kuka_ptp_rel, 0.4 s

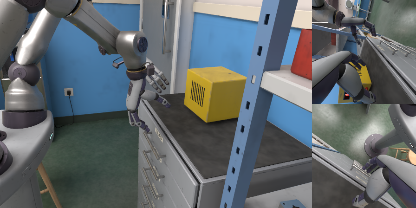R joints -35 37 102 -28 46 -141, 530 -26 160, 70 18 -69, -67 -17 -72, 89, tips 16 -1 137, 27 105 138, 6 105 138, -17 105 134. L joints 5 18 130 -68 -26 -27, 549 205 185, 65 2 -76, -20 97 -15, 89, tips 17 2 137, 27 -104 138, 5 -104 138, -17 -105 134. Camera 466 -740 525, 8 91 -41, 100 -7 4

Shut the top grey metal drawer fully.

R: PTP_REL {A1 -2.08, A2 -4.47, A3 1.07, A4 1.74, A5 3.67, A6 -0.32}
R: GRIP(89.1)
